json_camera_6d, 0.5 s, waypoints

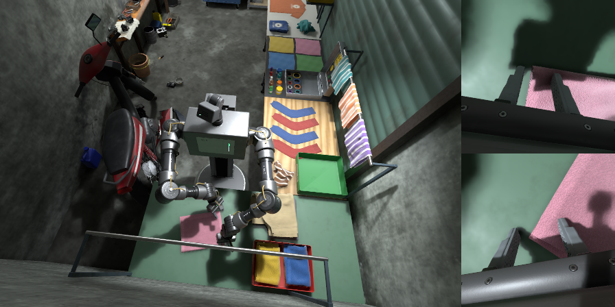R -76 394 1445, 24 75 62, -60 62 -51, 58. L -45 559 1357, -18 66 73, -97 1 -25, 41. Base. Camera 2278, 2 -48 -88
{"right": {"position": [-0.076, 0.394, 1.445], "rotation": [0.766, 0.250, -0.593, -0.597, 0.618, -0.512], "gripper": 0.058}, "left": {"position": [-0.045, 0.559, 1.357], "rotation": [0.171, 0.750, -0.639, -0.969, 0.012, -0.246], "gripper": 0.041}, "base": [0.000, 0.000, 0.000]}

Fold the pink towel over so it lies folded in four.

{"right": {"position": [-0.078, 0.398, 1.446], "rotation": [0.771, 0.241, -0.590, -0.595, 0.603, -0.532], "gripper": 0.041}, "left": {"position": [-0.047, 0.561, 1.359], "rotation": [0.178, 0.749, -0.638, -0.963, -0.002, -0.271], "gripper": 0.031}, "base": [0.000, 0.000, 0.000]}
